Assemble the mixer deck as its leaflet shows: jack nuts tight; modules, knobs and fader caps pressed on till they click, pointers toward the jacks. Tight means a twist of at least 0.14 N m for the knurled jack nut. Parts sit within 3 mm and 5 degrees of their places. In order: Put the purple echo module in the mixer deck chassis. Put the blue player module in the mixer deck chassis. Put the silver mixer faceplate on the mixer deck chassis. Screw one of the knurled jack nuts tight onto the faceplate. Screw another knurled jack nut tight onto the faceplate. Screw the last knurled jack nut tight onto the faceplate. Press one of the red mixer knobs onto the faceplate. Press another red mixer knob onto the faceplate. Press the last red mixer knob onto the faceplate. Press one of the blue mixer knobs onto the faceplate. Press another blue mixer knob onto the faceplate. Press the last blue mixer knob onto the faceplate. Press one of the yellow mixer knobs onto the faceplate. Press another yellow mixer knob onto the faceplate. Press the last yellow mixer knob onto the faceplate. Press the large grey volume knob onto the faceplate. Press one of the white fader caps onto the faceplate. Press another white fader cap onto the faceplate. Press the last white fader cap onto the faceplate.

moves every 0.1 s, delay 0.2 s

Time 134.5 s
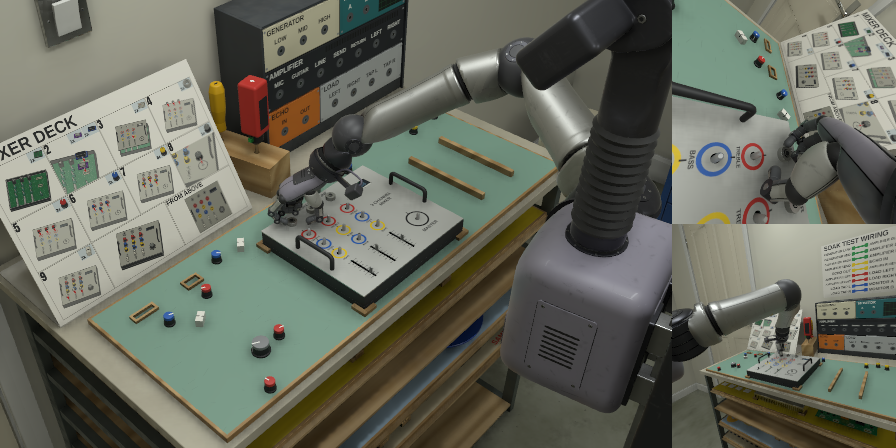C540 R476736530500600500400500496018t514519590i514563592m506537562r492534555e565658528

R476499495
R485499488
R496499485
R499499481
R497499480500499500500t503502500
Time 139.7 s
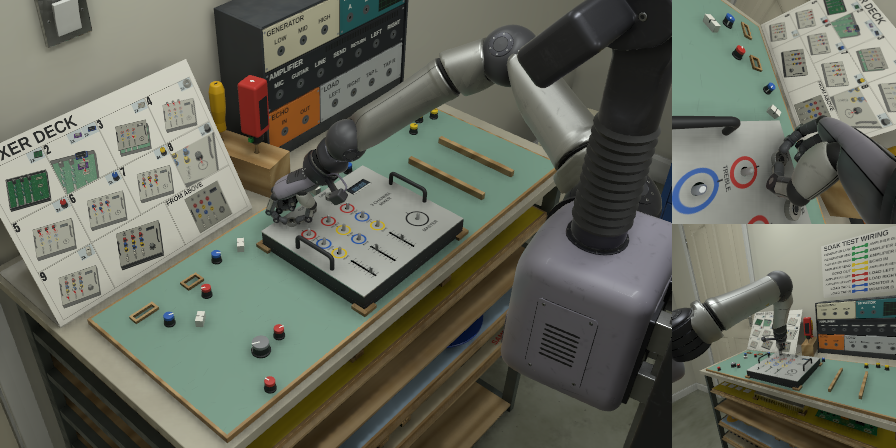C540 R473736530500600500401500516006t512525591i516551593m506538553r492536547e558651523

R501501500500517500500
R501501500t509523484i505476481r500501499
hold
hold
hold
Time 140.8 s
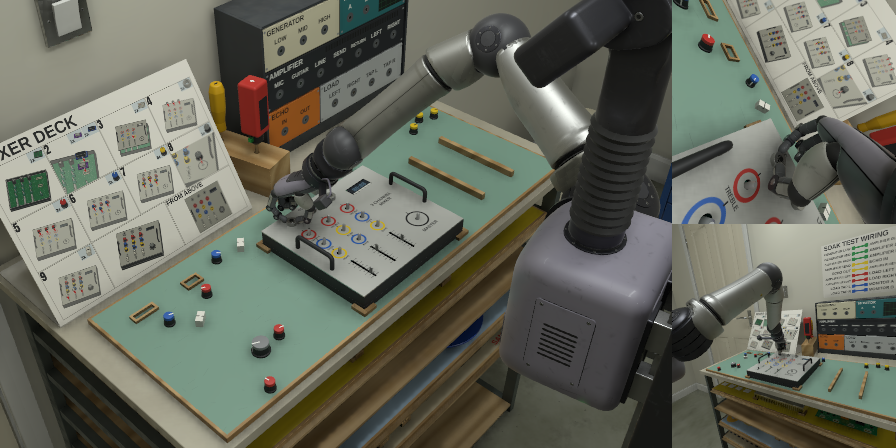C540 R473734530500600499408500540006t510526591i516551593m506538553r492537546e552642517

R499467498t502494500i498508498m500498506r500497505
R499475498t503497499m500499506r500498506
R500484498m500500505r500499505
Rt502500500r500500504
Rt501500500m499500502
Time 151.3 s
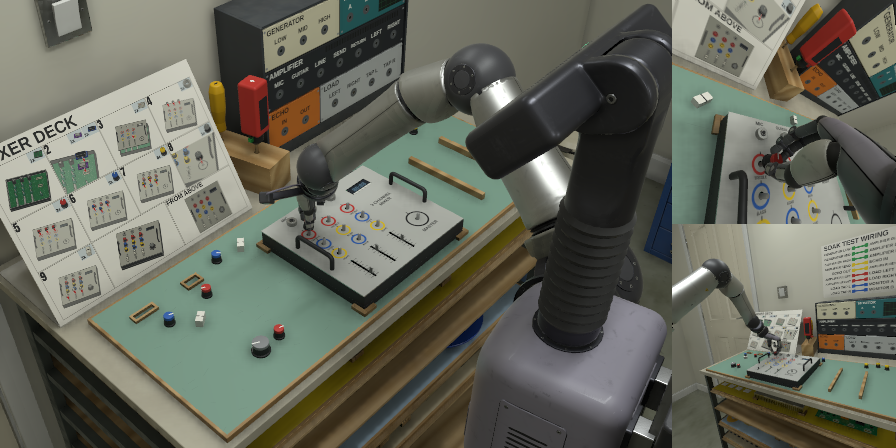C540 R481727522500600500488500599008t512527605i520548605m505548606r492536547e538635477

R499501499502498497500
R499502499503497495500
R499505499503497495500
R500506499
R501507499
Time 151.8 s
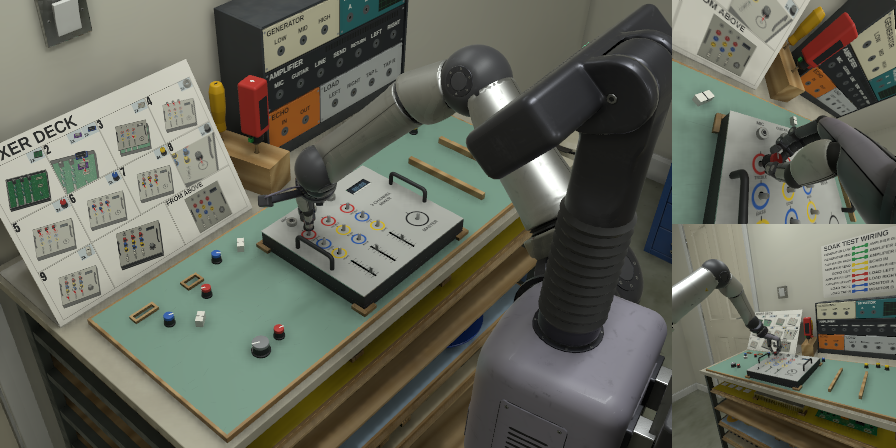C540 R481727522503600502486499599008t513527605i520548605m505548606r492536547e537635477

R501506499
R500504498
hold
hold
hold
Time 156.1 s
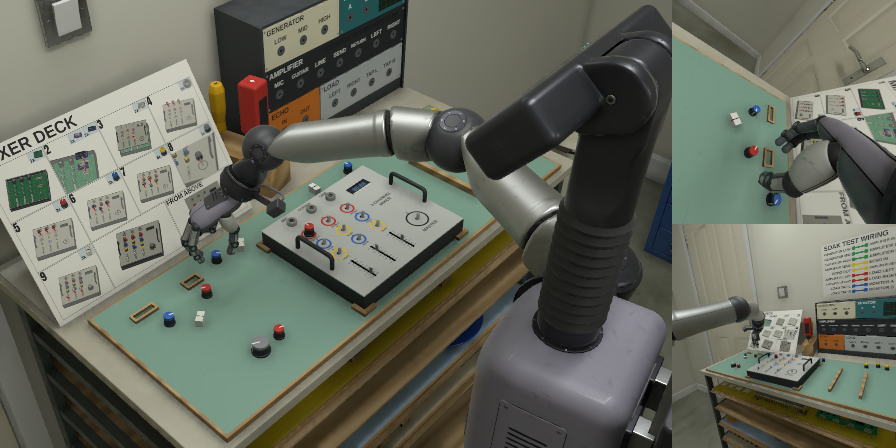C540 R442726497501600500405501468036t513515604i520563605m505564605r492533556e533667488

R496517495500492501500
hold
R500503499
hold
hold
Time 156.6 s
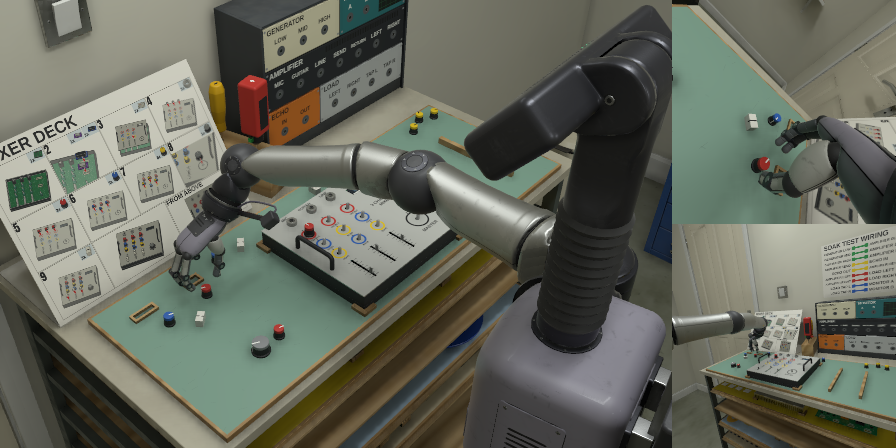C540 R438735494500600500417500444036t513515604i520563605m505564605r492533556e522677480

hold
R501503499500494500500t500504500i500496500m500496500
R501508499500489500500t500505500i500495500m500495500
R501511499500485500500t500505500i500495500m500495500
R502510497500487500500t500504500i500495500m500495500e469519463
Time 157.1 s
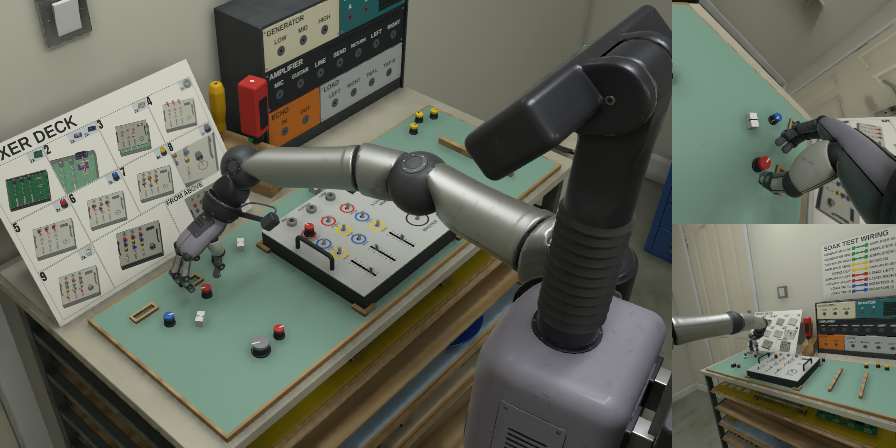C540 R438735494500600500418500443035t513516604i520563605m505563605r492533556e522678480

R503507496500491500500t500504500i500495500m500495500e481512476
R503504496t500504500i500495500m500495500e495504492
R503502498501498500500t500504500i500495500m500495500e501501501
Rt500504500i500495500m500495500e502501503
Rt499504500i500495500m500495500
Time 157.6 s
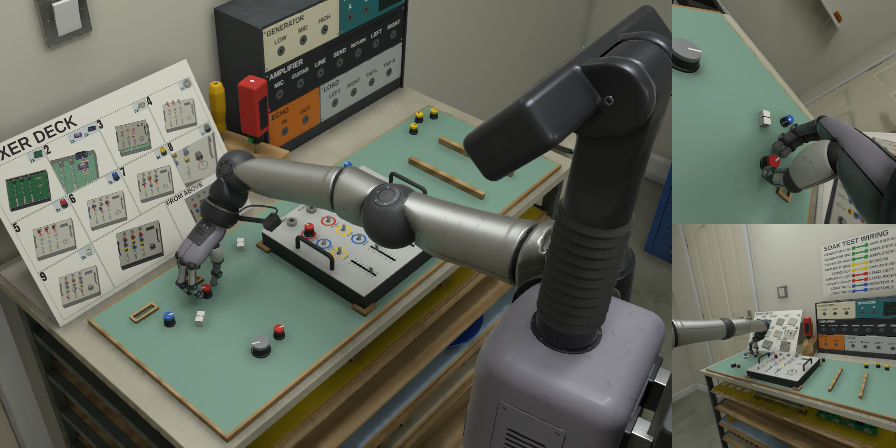C540 R439739494500600500427500431021t513522605i520555605m505556605r492533556e513684470

Rt499505500i500495500m500495500
Rt499500500i500495500m500500499
Ri500494500m500501500
Rt500506498i499498499m500497499
Rt501512497i499498498m500494498r500500498
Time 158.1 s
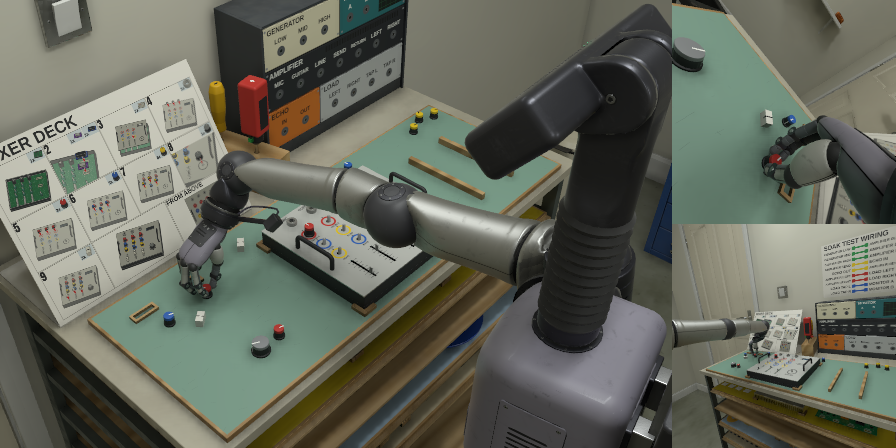C540 R439740494500600500428500431011t513526605i520548606m505550606r492533556e514684470

Rt501511497m500495498
Ri499497498m500495498r500500497
R501499499
Rt501509498r500500498
Rr500500498
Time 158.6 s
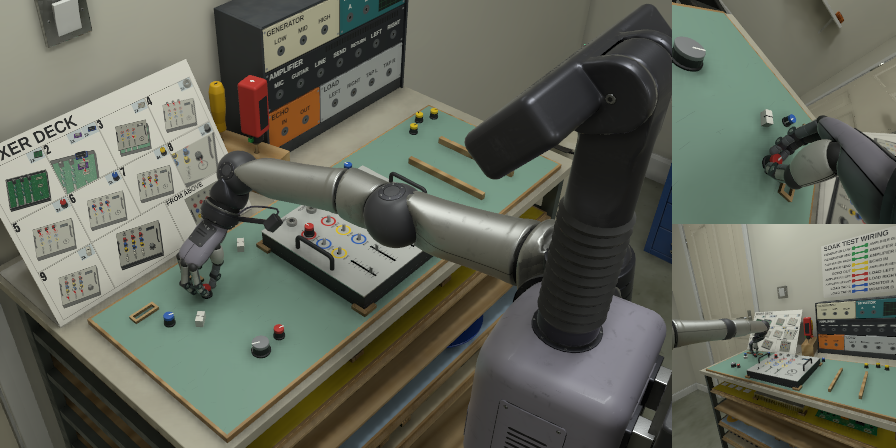C540 R439740494500600500428500431009t513527604i520547605m505550606r492534554e514684470

hold
Rr500500498
hold
R501498499t501510497i499496499m499494498r500501498
R502491500t501513496i499495499m499492497
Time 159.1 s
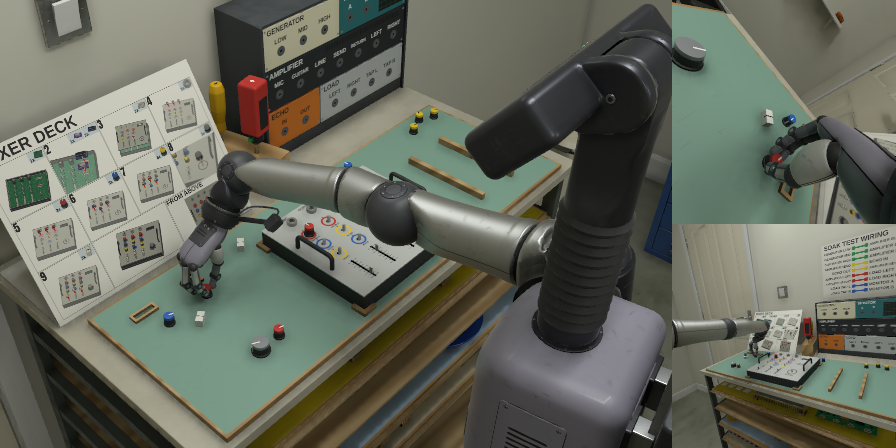C540 R439740494500600500428500431009t513527605i520547605m506550606r492534550e514684471

R503483502t502514495i499494498
R510474507500505500500r500501499
R518469512499510500500t501513496m500492496
R527467518499517500500r500501499
R538470525499525500500i498494498m500491496
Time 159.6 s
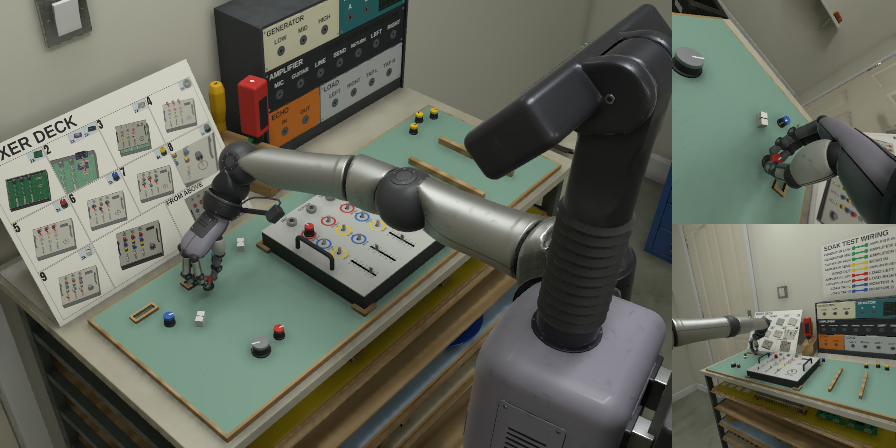C540 R441735495500600501426501432008t514528604i521547605m505550606r492535548e518681476

R547475532500532500500t501515495i498493498
R553482535500536500500t501518493i498493497m500490495e577480531
R556488537499537501500t501519493i498492497
R556493538499538501500
R556496539499538500500t501518493m499489495
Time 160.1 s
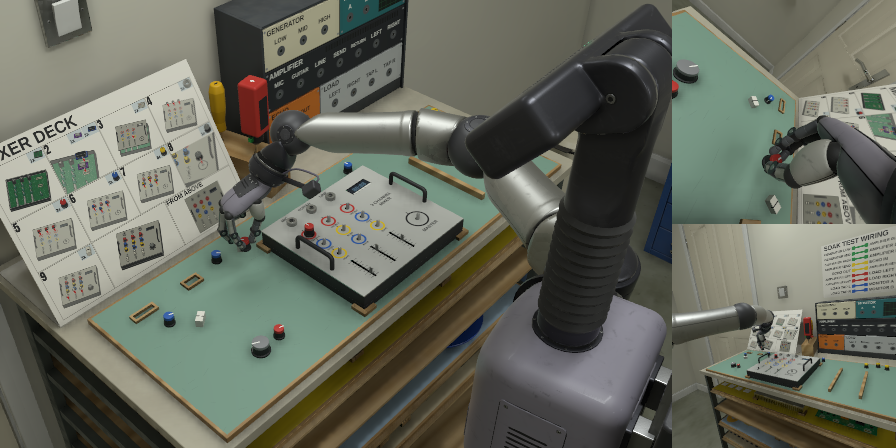C540 R455725506500600501408501461008t513528604i520546605m505550605r492536547e544670493

R556499539499538500500
R554501538500537500500
R549504534500534500500
R541507528500529500500t500517494
R528510519500520499500t500512496i498495498m499491496r500501499
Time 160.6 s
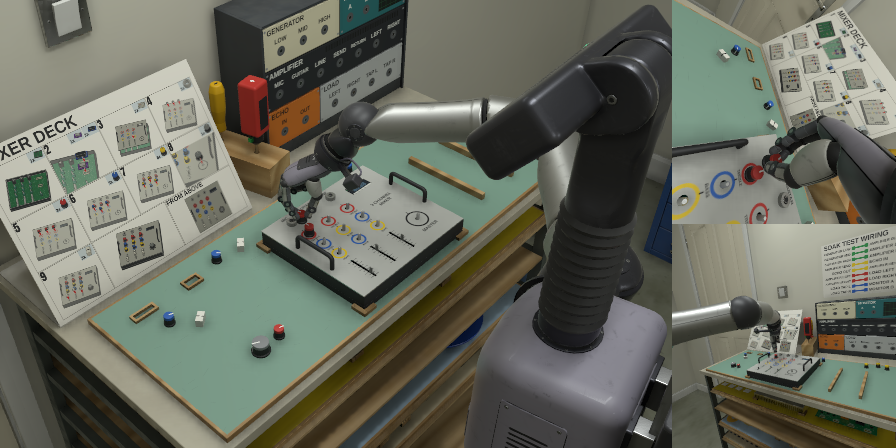C540 R480724524500600500402500518007t514528604i520547605m506550606r492536547e570666496

R516510511500512499500
R507506505
Rt500513496m499492496e503505500
hold
hold
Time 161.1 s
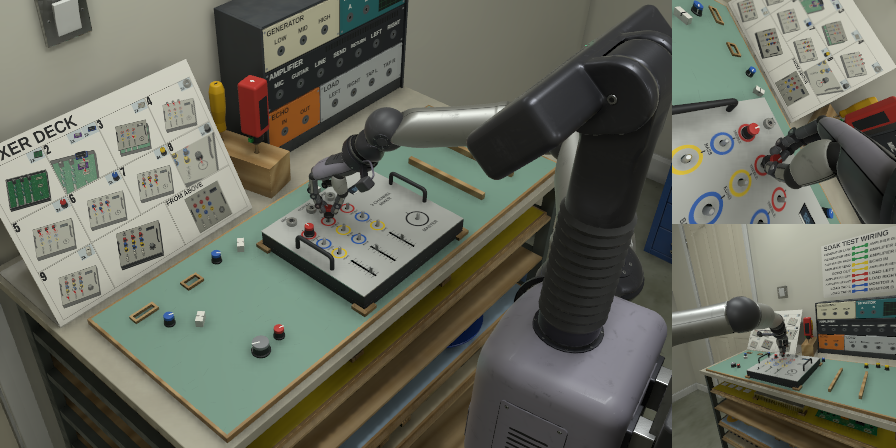C540 R489727531500600500408500540008t513528604i520547605m505550606r492537546e579667496

hold
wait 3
R499500499501499500500
R498501500502497500500
R498503500
R499505499
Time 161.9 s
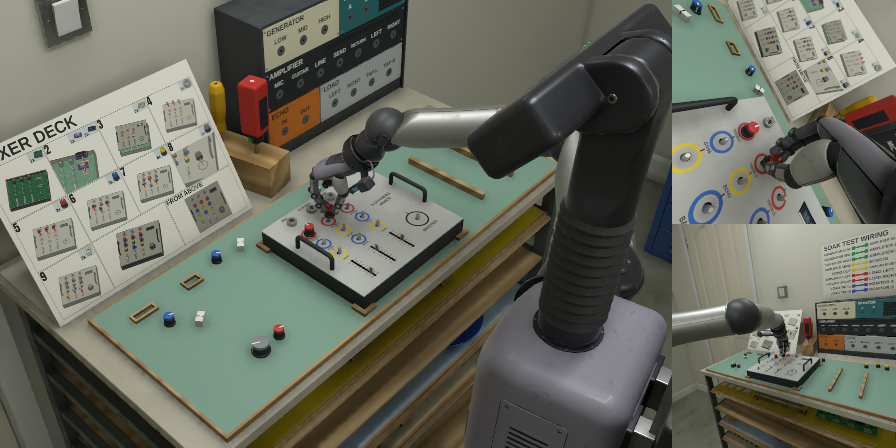C540 R490727531500600500408500540008t513528604i519547605m504549605r492537546e579668496

R499506499501499500500
R500506499t499513496
R500505499
hold
hold
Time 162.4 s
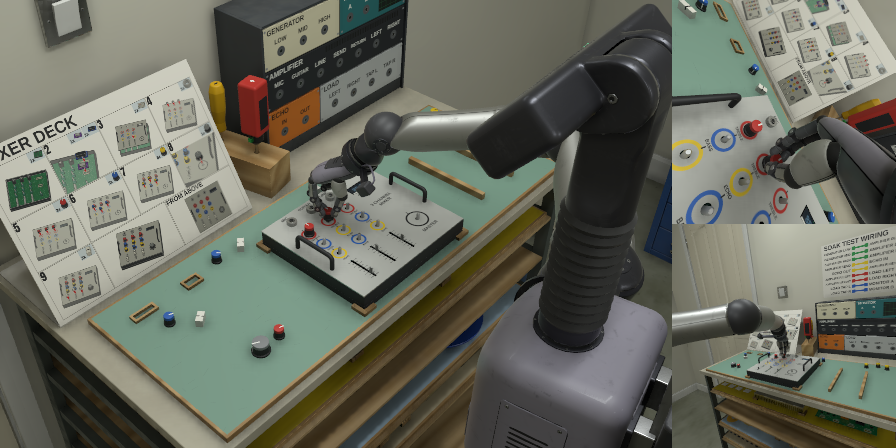C540 R489729531500600502407500537008t513527604i519547605m504549605r492537546e578668496

hold
hold
R499500499500501500500
R499501499
R499504499
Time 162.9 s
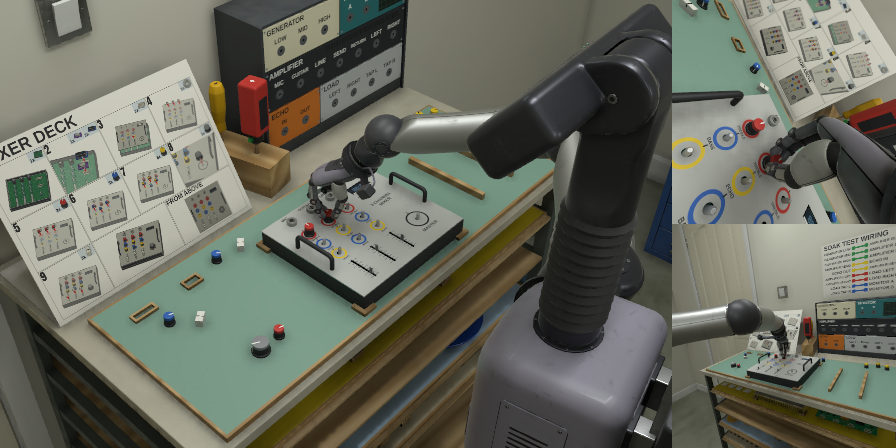C540 R489730531500600502407499537008t512527605i519547605m504549605r492537546e578668496

R500508499
R500513500t499514495
R500517500t500516494i499495498m500491496
R500517500t500518493i499494497
R500513500t501519494i499494498
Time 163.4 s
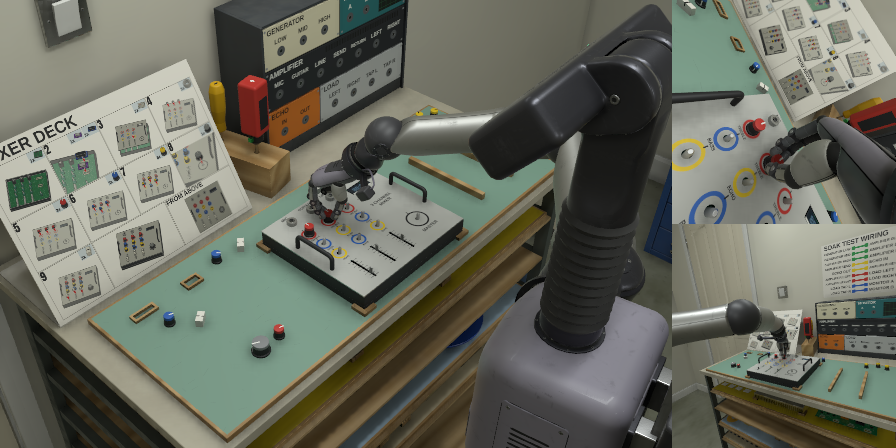C540 R489731531499600502408499538008t512527605i519546605m504549605r492537546e578668496

R500502500
R500494500t503519494i499494498
R500493500
hold
hold
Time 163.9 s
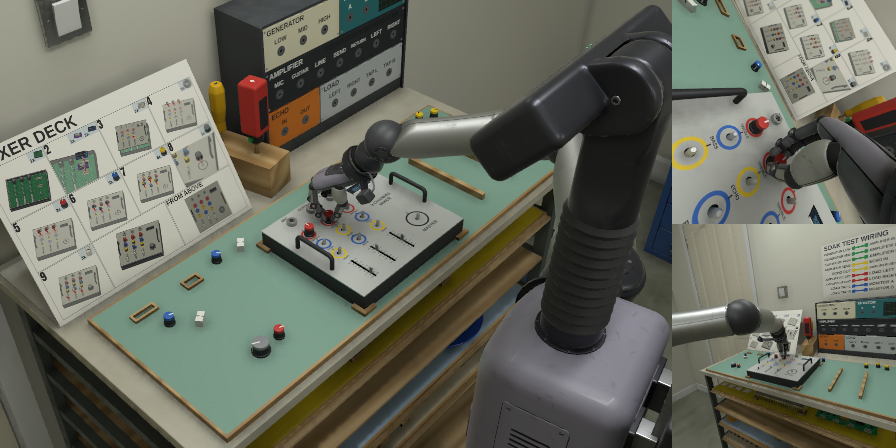C540 R489732531500600502408499538007t512528604i519545605m504549605r492537546e578669496

hold
Rt501518493i498492496m500490495
hold
R499497500t500510497i499496498m500495498
R499498500t501500500i500500501m500500501
R498494498t500499500i500502500m500502500
R498485494499500500500t500498500i500503500m500503500
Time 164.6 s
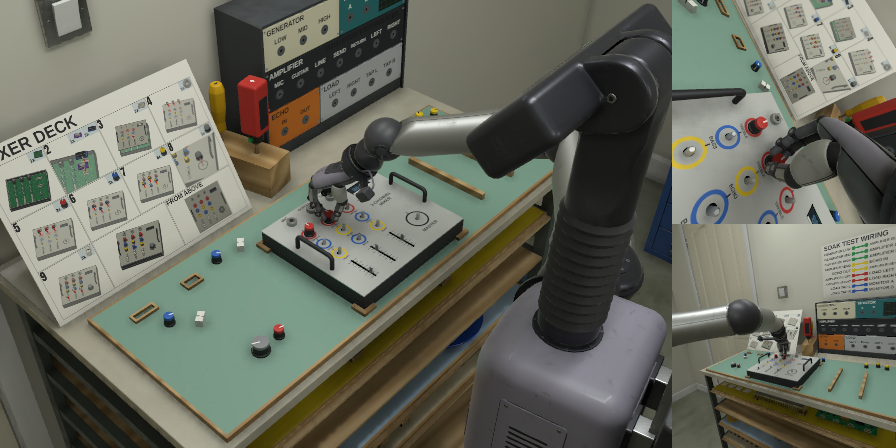C540 R489732531501600502408500538008t513527605i520546605m504549605r492537546e578668496

R495478485498492500500t500497499i500504499m500504499
R492475474498478500500t500494499i500510500m500507499r500499502
R490479464499465500500t500490500i500514501m500511500r500498505
R487484457499455500500t500492500m501509500r500498506
R485489452500450500500r500498505
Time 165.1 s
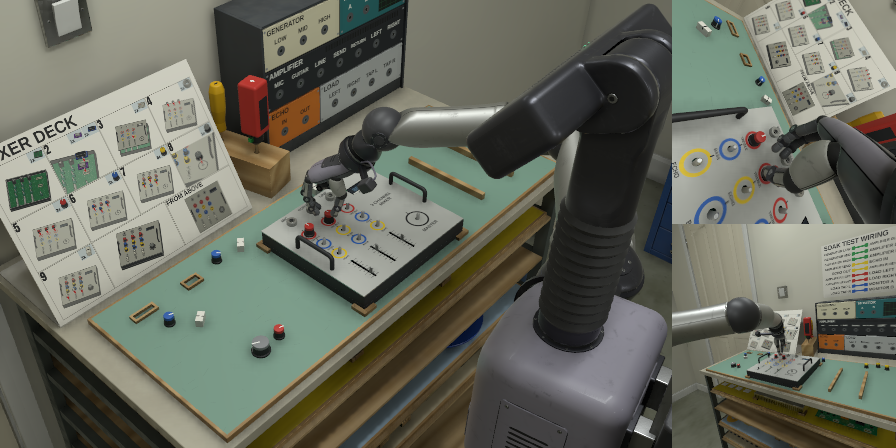C540 R487725526500600500404500526021t513521604i520554605m504556605r492536548e578667496

R484492450499448500500r500499504e477505503
R484495449500448501500
R484497449499448501500r500500502
R484499449500448501500
R484500448500448500500
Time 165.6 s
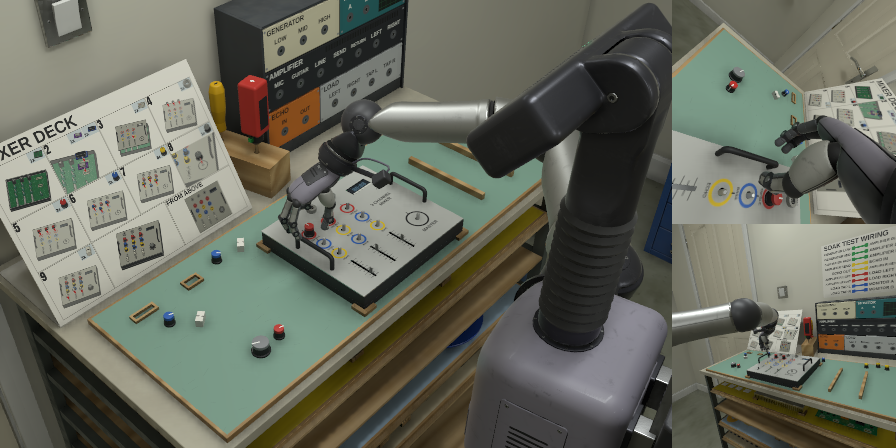C540 R481721507500600500409500459036t513515604i520563606m505563605r492534555e572667496

R484502448500448500500
R484505449500448500500
R484510451499448500500
R485515452500448500500e445512485
R487521457500452500500
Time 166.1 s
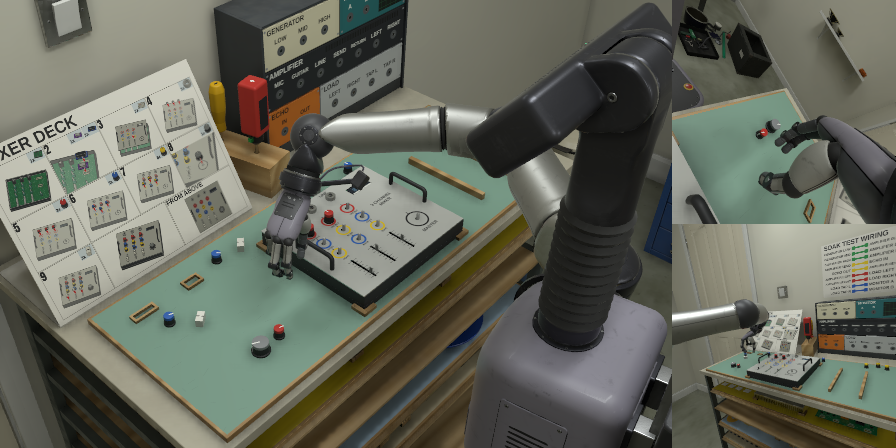C540 R475722487500600500460500408036t513515604i520563606m505563605r492534555e555668496

R490526465500458500500
R493526475500469500500
R496524485500482500500
R498517492
R500510497
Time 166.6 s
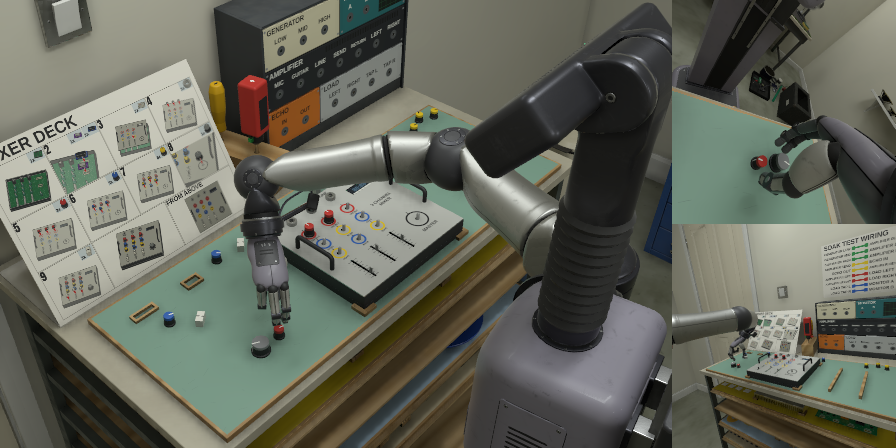C540 R470731473500600500516500401036t513515604i520563606m505563605r492534555e535673489

hold
hold
hold
R500507498500508500500t500504500i500494499m500496500
R500513497500515500500t500505500m500495500
R501515497500515500500i500494500m500495500
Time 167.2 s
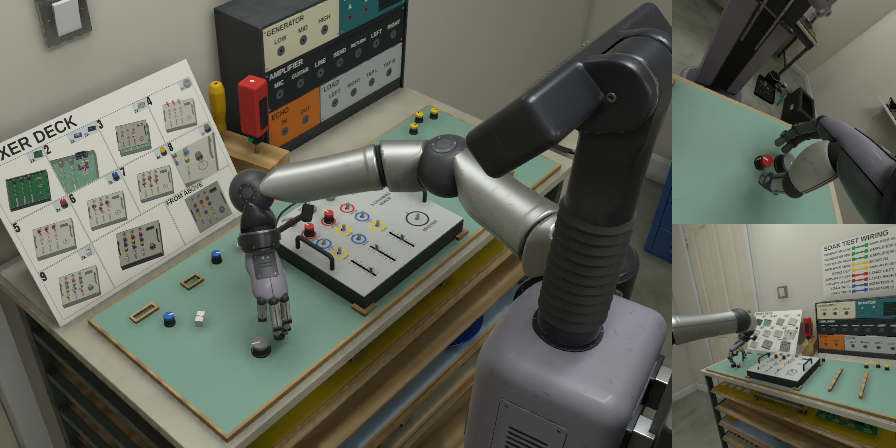C540 R470735471500600500523500403036t513515604i520563606m505563605r492534555e533675488

R501511498t500504500i500496500m500495500
Rt500504500i500496500m500495500
Rt500504500i500495500m500495500
Rt500504500i500496500m500495500
R500500499t500504500i500495500m500495500
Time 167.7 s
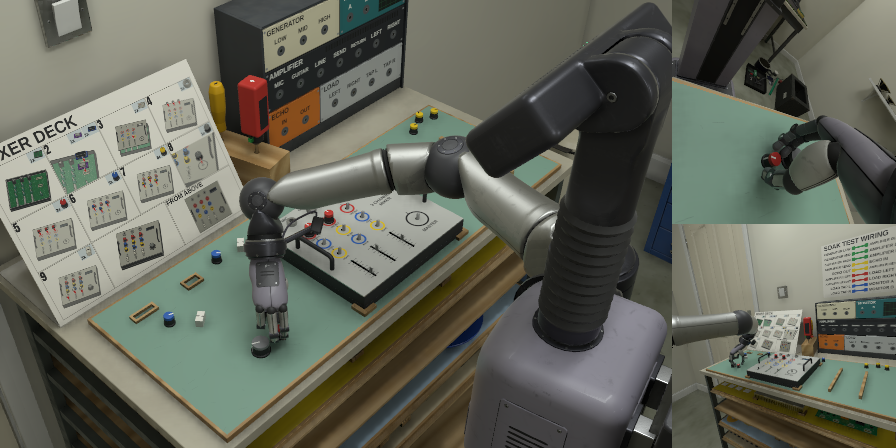C540 R470740471500600500508500400022t513521604i520555605m505556605r492534555e535677489

Rt500504500i500495500m500495500
Rt500504500i500495500m500495500
Rt500501500i500499500m500499500
Rt500505499i499498499m500498499r500500499
Rt501510497i499496498m500497498r500500498
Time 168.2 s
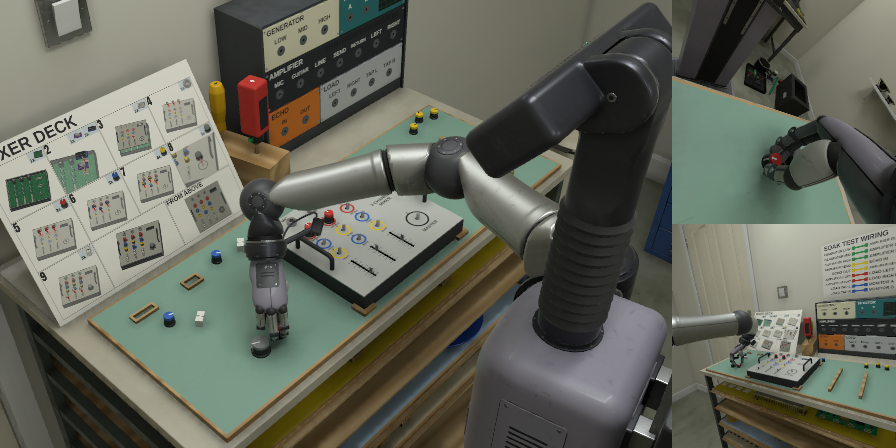C540 R470740471500600500508500400011t513525605i520548606m505549606r492534555e535677489

Rt501512496i499495497m500495497r500500497
R500494499t501516494i498492497m499493496
R501485500t501516494i498491497m499492496r500500498
R503475505500505500500t501517494i498490497r500500498
R506467511500514500500r500500498
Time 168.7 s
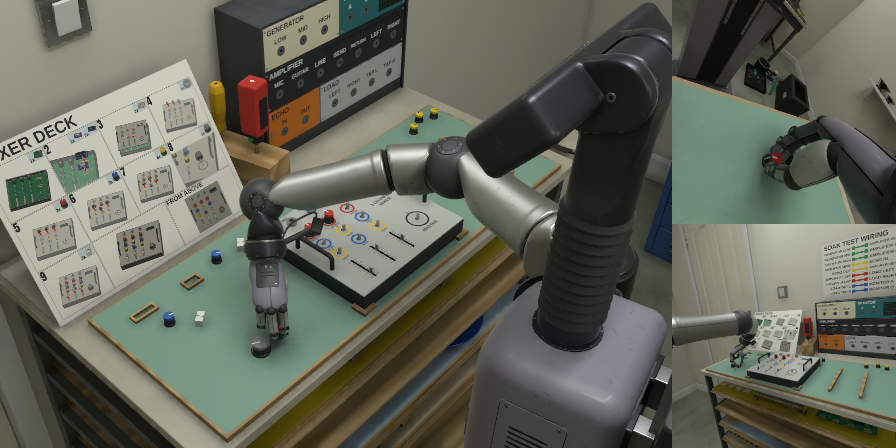C540 R470740471500600500508500400009t513527604i520549605m505548605r492534553e535677489

R508465518500527500500r500500498
R509469521500539500500r500500498e544487516
R510476523500548500500r500500498e552488515
R511481524500552500500e553492513
R511485525500554500500
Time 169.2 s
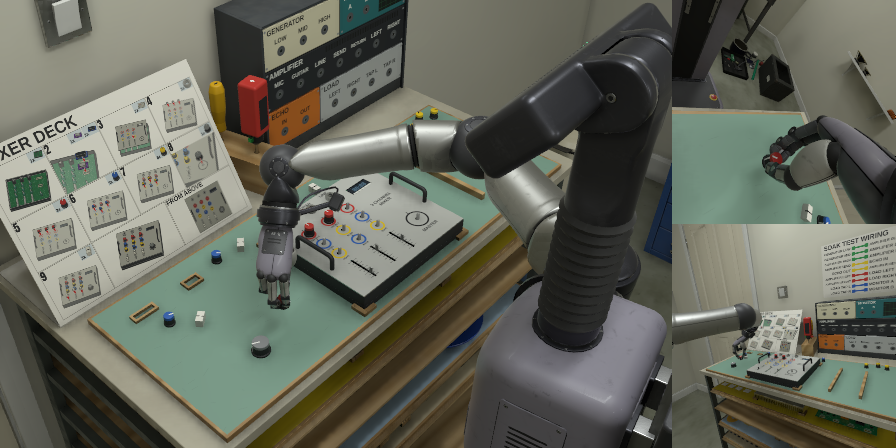C540 R472728477500600500478500403008t512527604i520548606m505548605r492534549e544671493

R511487526500554500500i498490496r500501499
R512490527500555500500
R512492527499555500500
R512493527499555501500
R511494527500554501500r500501499e531496497
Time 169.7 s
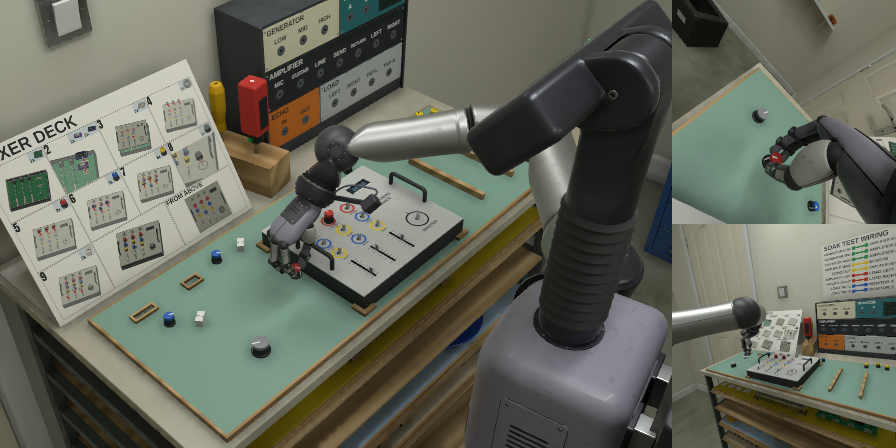C540 R477723488501600501417501445008t512527604i520548605m505548605r492535548e565667497

R511495528500554501500
R511496528500554500500
R511497529500555500500
R511498529500555501500
R511498529501556501500
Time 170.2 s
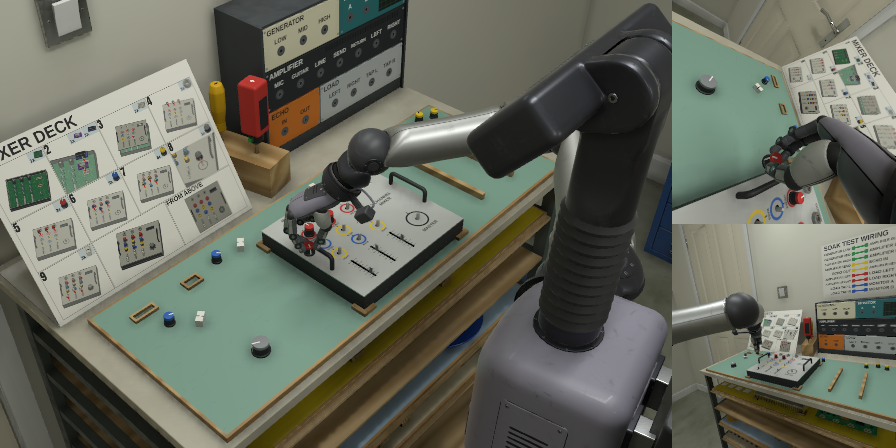C540 R482721500501600500402501517008t512527604i520548605m505548605r492536547e578664496

R511499529501556501500e490497501
R511498529501555500500e483498502
R511499530501555500500e478497502
R512500530501555500500
R512501529501555500500t503516495
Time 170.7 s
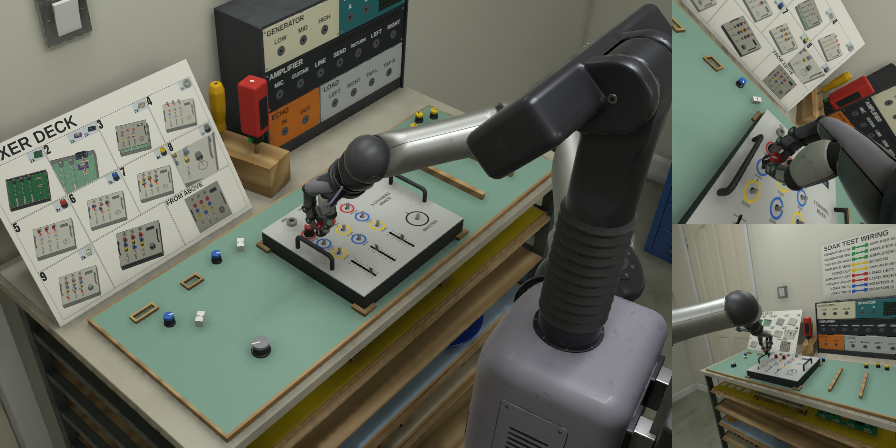C540 R487721512500600499442501581008t512527604i520548605m505548605r492536547e576663496

R512501529500555499500
R512501528500555499500
R511501528500555499500
R511502528501555500500e461504496
R512504528501555500500e461509495
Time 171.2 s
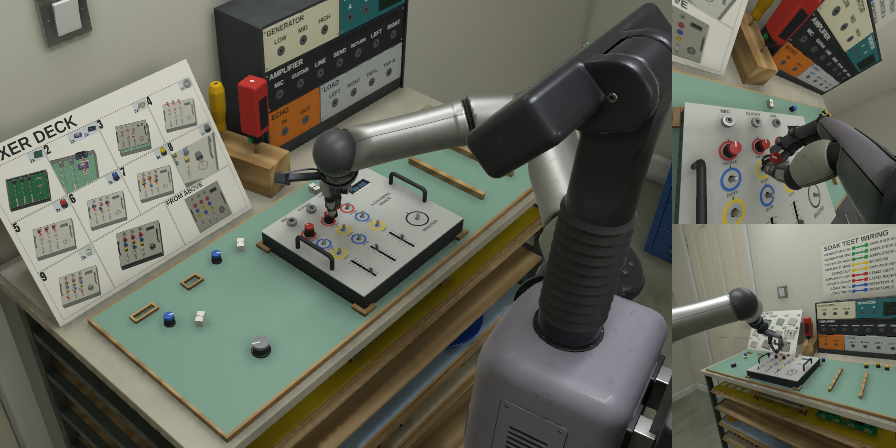C540 R492721524500600499515501599008t513527604i520548605m505548605r492536547e564660496

R512505527501554500500
R511507525500551499500
R509507522500546499500
R507508517501536500500
R506509512501523500500
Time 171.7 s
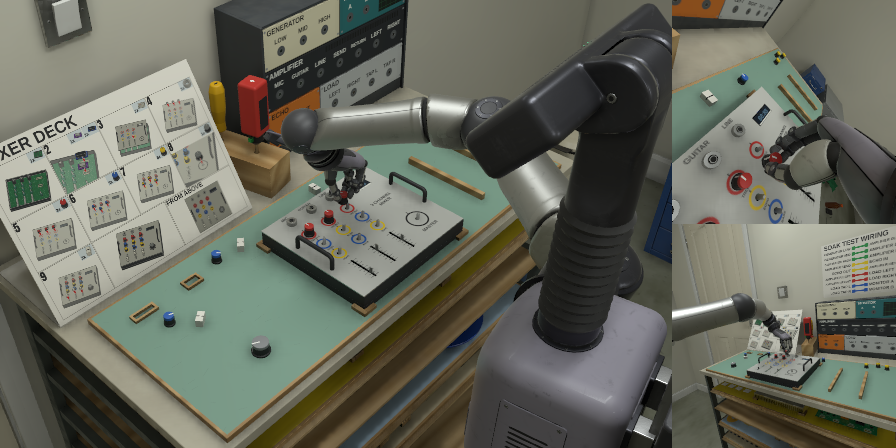C540 R496724536500600499579501561008t513527604i520548605m505548605r492536547e548663493

R504508507501512500500
R503505503
hold
hold
hold
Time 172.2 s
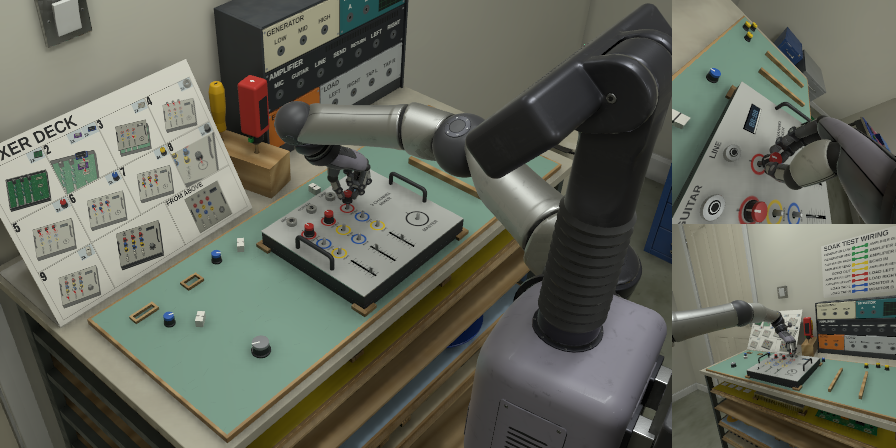C540 R498727541500600500593500538008t513527604i520548605m505548605r492536547e538668490

R500500498502498500500
R500502498504496499500
R500504498
R500505498t502517494i497489495m500493497
R501506499
R501506499
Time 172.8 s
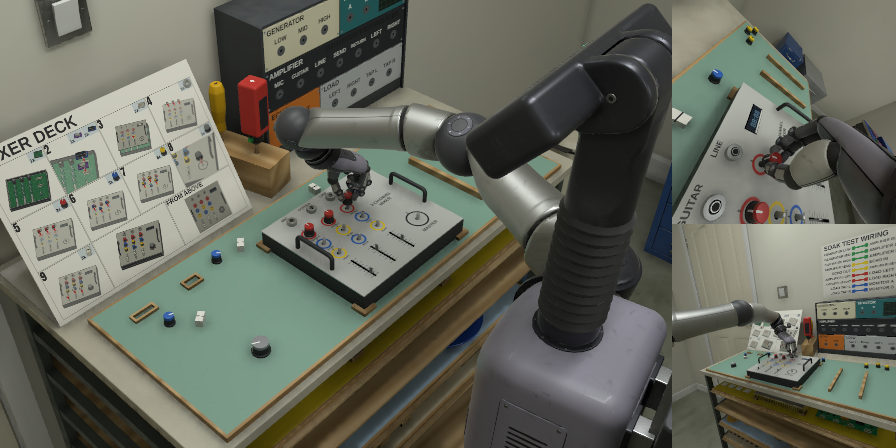C540 R498728540501600503591498540008t513527604i520548605m505548605r492536547e539668491

R500505499
hold
hold
hold
R501499499500498500500
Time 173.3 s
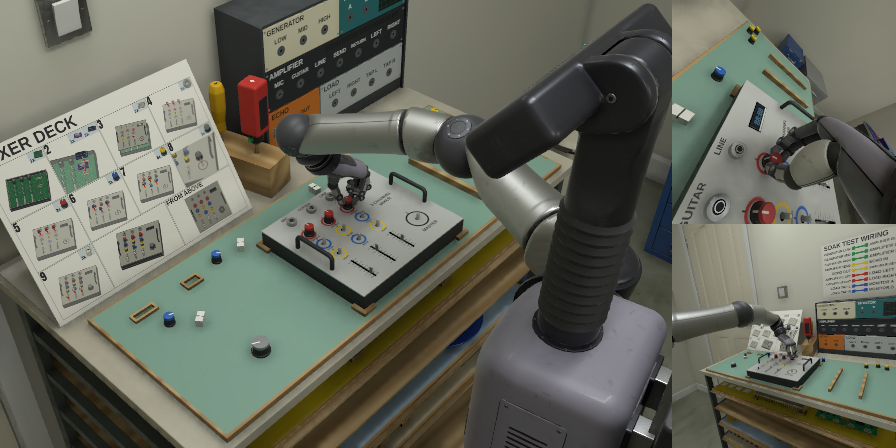C540 R498730541501600503591498541008t513527604i519548605m505548605r492536547e539669491

R501500499500496500500
R501504499
R500508499
R500512499e501510500
R500516499e500511499
R500516499
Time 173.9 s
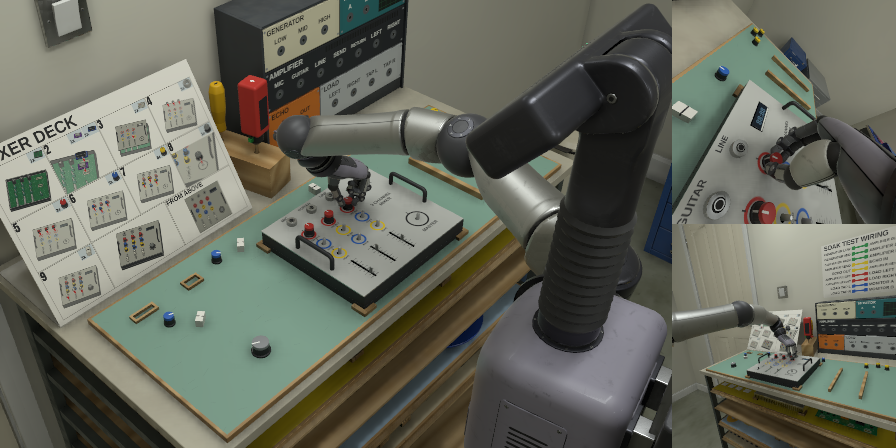C540 R498731541501600503590498544008t513527604i519548605m505548605r492536547e540669491

R500513499i499491497
R500503499
R500496499
R500494499
R500494499500500500500
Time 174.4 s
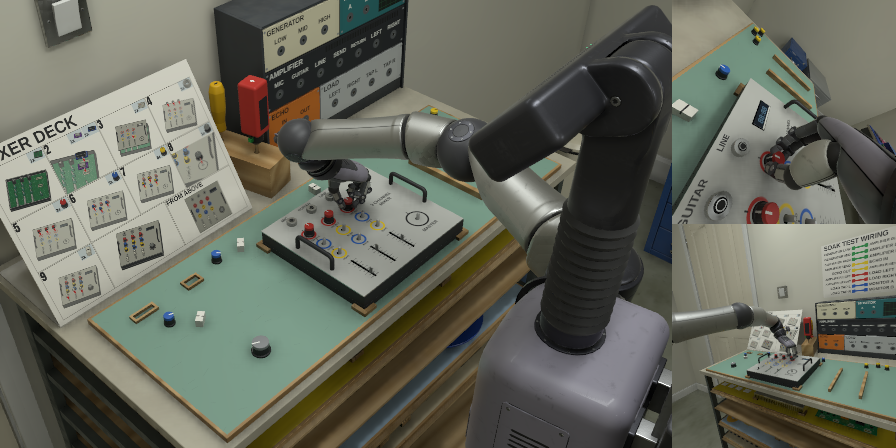C540 R498732541500600504590498544008t513527604i520548605m505548604r492536547e540670491

hold
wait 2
R500498499t501509497i499495498m500496498
R500497499t501500500i500499500m500499500
R498490498498500501500t500499500i500502500m500502500
R494481496497498501500t500498500i500503500m500503500
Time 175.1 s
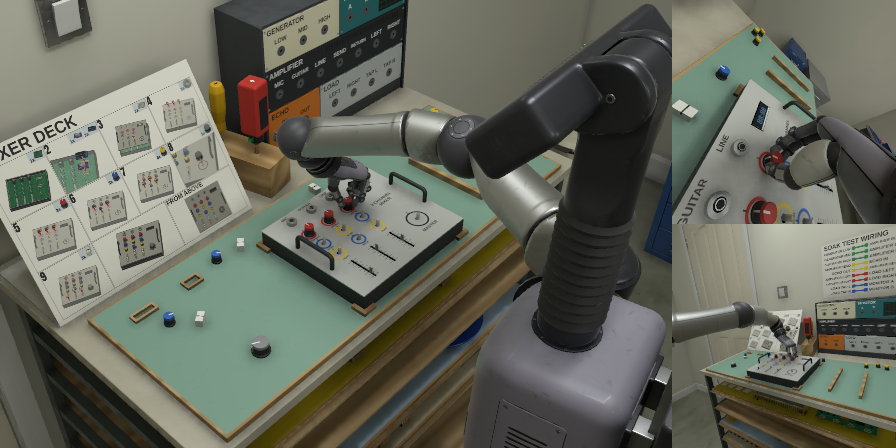C540 R498731541501600503590498544009t513527604i520548605m505548605r492536547e540669491

R479477490497491501500t500497500i500504500m500504500
R463479483498481500500t500493500i500509500m500508500r500499502
R449486476499472500500t500490500i500512500m500512500r500499504
R441493473500466500500t500493500r500500505e475497488
R437497471500464500500m500505500r500499505e475500485
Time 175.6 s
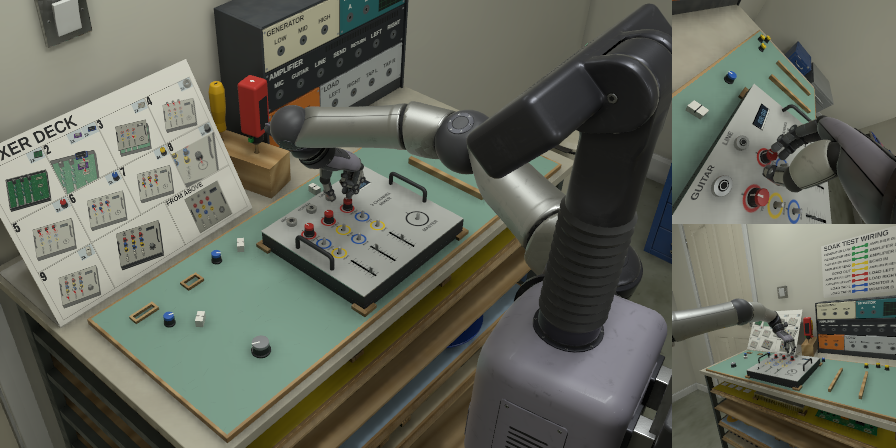C540 R493725538500600500586500551019t513522604i520554606m505554605r492535547e538666490

R436500470500462500500r500499504e473503484
R435501470500462500500r500499503
R436504470500462500500
R437507471500462500500
R438512471500463501500
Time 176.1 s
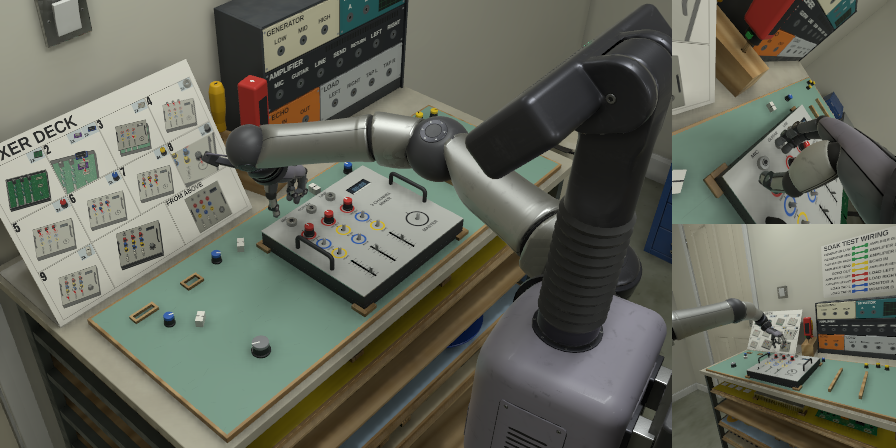C540 R468724528500600500551500586036t513515604i520564606m505564606r492534554e527666484

R446518475500466501500
R456523479501471501500
R472523486501481501500
R485520492
R494512496
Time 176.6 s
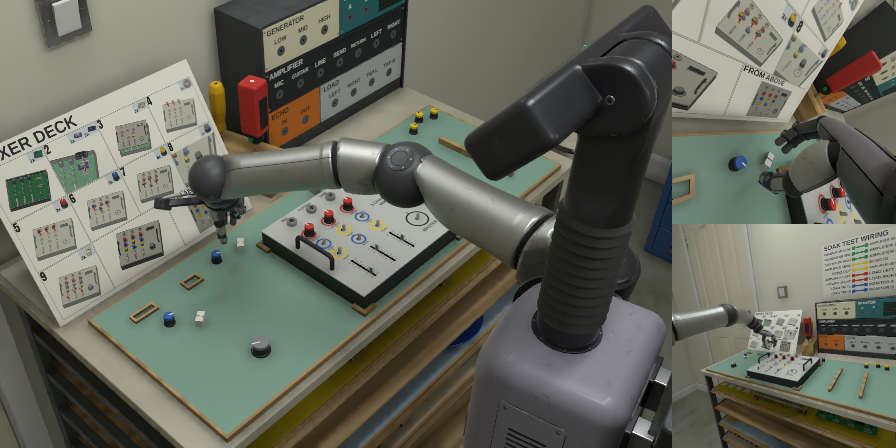C540 R444730517501600500503500600036t513515604i520564606m505564606r492534555e516670474

hold
hold
R500500499500500500500
hold
hold
